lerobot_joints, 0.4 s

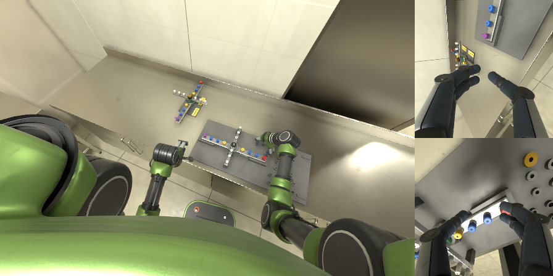R joints 7 6 89 36 -75 116, 546 -212 98, 1 0 -100, -59 -81 -1, 56, tips 0 -37 146, 12 36 147, -12 36 147. L joints 0 -30 136 0 -96 0, 394 220 212, 77 0 -64, -64 0 -77, 13, tips 0 16 145, 12 -14 146, -12 -14 146. Torso joints 824. Base. Camera 95 16 941, 46 12 -88, 24 -97 0
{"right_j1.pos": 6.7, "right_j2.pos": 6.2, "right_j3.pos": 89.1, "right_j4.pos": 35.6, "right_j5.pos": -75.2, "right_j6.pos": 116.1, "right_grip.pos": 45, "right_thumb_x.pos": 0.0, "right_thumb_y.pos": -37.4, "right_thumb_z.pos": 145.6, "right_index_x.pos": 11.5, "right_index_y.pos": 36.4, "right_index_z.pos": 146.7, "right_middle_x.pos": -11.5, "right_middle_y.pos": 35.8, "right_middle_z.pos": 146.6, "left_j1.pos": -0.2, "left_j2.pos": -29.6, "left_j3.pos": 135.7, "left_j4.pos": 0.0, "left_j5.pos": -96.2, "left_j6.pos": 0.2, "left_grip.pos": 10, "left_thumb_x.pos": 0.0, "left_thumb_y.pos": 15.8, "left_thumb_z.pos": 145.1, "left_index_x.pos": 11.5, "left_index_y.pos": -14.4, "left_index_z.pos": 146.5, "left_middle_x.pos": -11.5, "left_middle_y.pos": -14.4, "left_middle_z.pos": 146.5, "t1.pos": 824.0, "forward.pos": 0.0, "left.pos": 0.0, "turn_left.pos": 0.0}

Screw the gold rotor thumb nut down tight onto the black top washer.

{"right_j1.pos": 18.4, "right_j2.pos": 11.8, "right_j3.pos": 77.7, "right_j4.pos": 37.3, "right_j5.pos": -80.2, "right_j6.pos": 101.4, "right_grip.pos": 24, "right_thumb_x.pos": 0.0, "right_thumb_y.pos": -24.5, "right_thumb_z.pos": 144.1, "right_index_x.pos": 11.5, "right_index_y.pos": 24.9, "right_index_z.pos": 145.8, "right_middle_x.pos": -11.5, "right_middle_y.pos": 24.7, "right_middle_z.pos": 145.7, "left_j1.pos": -0.2, "left_j2.pos": -29.6, "left_j3.pos": 135.7, "left_j4.pos": 0.0, "left_j5.pos": -96.1, "left_j6.pos": 0.2, "left_grip.pos": 11, "left_thumb_x.pos": 0.0, "left_thumb_y.pos": 16.1, "left_thumb_z.pos": 145.1, "left_index_x.pos": 11.5, "left_index_y.pos": -14.8, "left_index_z.pos": 146.6, "left_middle_x.pos": -11.5, "left_middle_y.pos": -14.8, "left_middle_z.pos": 146.6, "t1.pos": 824.1, "forward.pos": 0.0, "left.pos": 0.0, "turn_left.pos": 0.0}
